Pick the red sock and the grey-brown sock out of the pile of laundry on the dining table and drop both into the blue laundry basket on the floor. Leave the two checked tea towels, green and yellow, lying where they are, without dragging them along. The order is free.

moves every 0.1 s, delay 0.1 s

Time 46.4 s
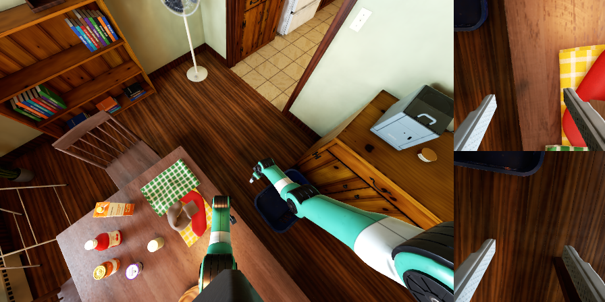C569 R546731302500600500425500434080e562627261 L496721260500600500425500434080e497616217

hold
R500500499501500500500 L500501501501500500500
R499500499503499501500 L500502501502500500500
R498500496505498503500 L500504502505501500500
R496498493508496504500 L500505501508501500500
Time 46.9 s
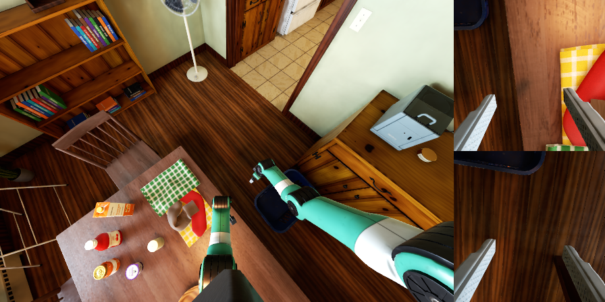C569 R546731302499600502426501433080e563628260 L496721260500600502425501434080e497616217

R495494486510494506500 L499505500511501501500
R493489479512491507500 L499502498513501501500
R491483471511488507500 L499498493515502502500
R489478463510485507500 L498494487515504502500
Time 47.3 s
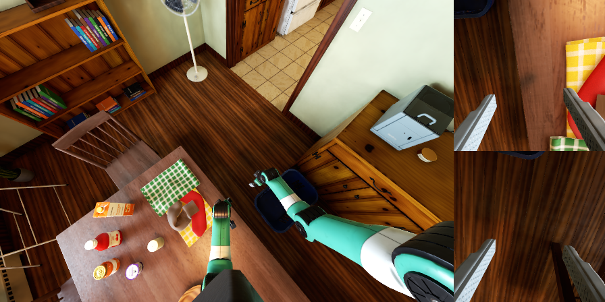C569 R544729296491599514431504427080e568631245 L496722260499599515424509435080e497624204

R487475456508483507500 L496491477513506503500
R486474452507481506500 L495488468511508504500
R486474449505480505500 L494487458509510506500
R486474448504480505500 L493487450507511507500
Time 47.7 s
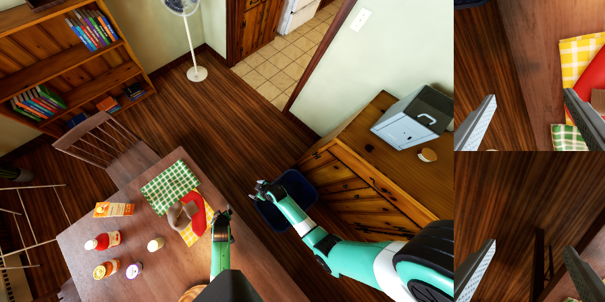C569 R540719280480596521448508415080e579631225 L495719251497595530419516444080e497631182

R488475451503481504500 L492487446504513507500
R490478458503483503500 L491487443501513507500
R493484468502487502500 L492488447500513506500
R495489479502491502500 L494490453499511505500
